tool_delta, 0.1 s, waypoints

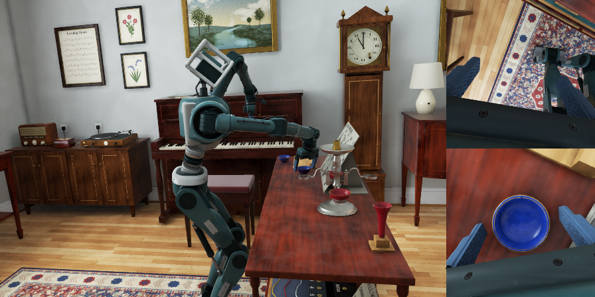R 403 553 1971, -15 94 32, 91 0 41, 104. L 150 348 2267, 0 100 -1, -1 -1 -100, 110. Base. Camera 592, -1 21 98, 100 6 0

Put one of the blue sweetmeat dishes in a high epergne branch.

R500501501499500500463 L500500500500500499500 B500500500
